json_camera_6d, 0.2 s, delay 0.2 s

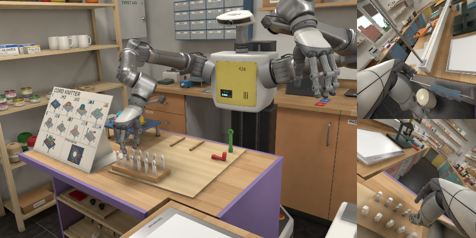R -171 101 1070, 2 96 27, -60 23 -76, 19, tips 14 26 134, 17 75 136, 7 47 80, -11 44 71. L 324 -80 768, 5 95 30, -14 -29 95, 104, tips 9 10 133, 25 -112 135, 7 -113 135, -11 -113 131. Base. Camera 1362, -5 -95 -30
{"right": {"position": [-0.171, 0.101, 1.070], "rotation": [0.796, 0.144, -0.588, -0.605, 0.225, -0.764], "gripper": 0.019, "thumb": [0.014, 0.026, 0.134], "index": [0.017, 0.075, 0.136], "middle": [0.007, 0.047, 0.080], "ring": [-0.011, 0.044, 0.071]}, "left": {"position": [0.324, -0.080, 0.768], "rotation": [-0.988, 0.092, -0.121, -0.143, -0.287, 0.947], "gripper": 0.104, "thumb": [0.009, 0.010, 0.133], "index": [0.025, -0.112, 0.135], "middle": [0.007, -0.113, 0.135], "ring": [-0.011, -0.113, 0.131]}, "base": [0.000, 0.000, 0.000]}

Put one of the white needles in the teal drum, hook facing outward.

{"right": {"position": [-0.170, 0.113, 1.072], "rotation": [0.801, 0.142, -0.581, -0.598, 0.228, -0.769], "gripper": 0.019, "thumb": [0.014, 0.026, 0.134], "index": [0.017, 0.075, 0.136], "middle": [0.007, 0.047, 0.080], "ring": [-0.011, 0.044, 0.071]}, "left": {"position": [0.324, -0.080, 0.768], "rotation": [-0.988, 0.092, -0.121, -0.143, -0.287, 0.947], "gripper": 0.104, "thumb": [0.009, 0.010, 0.133], "index": [0.025, -0.112, 0.135], "middle": [0.007, -0.113, 0.135], "ring": [-0.011, -0.113, 0.131]}, "base": [0.000, 0.000, 0.000]}
